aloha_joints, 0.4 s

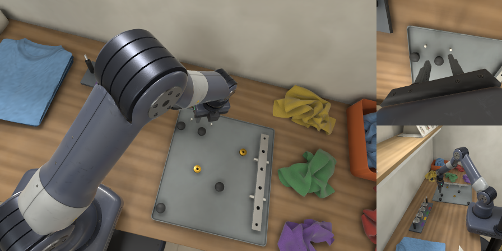R joints 32 54 77 1 48 -61, 494 -269 86, 1 1 -100, 48 -88 0, 46. Torso joints 581. Base. Camera 140 -228 812, 39 1 -92, 28 -95 11
[0.561, 0.942, 1.351, 0.014, 0.845, -1.072, 0.42, 0.581, 0.000, 0.000, 0.000]

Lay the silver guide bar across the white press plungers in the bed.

[0.773, 0.981, 1.270, 0.008, 0.886, -1.108, 0.42, 0.581, 0.000, 0.000, 0.000]
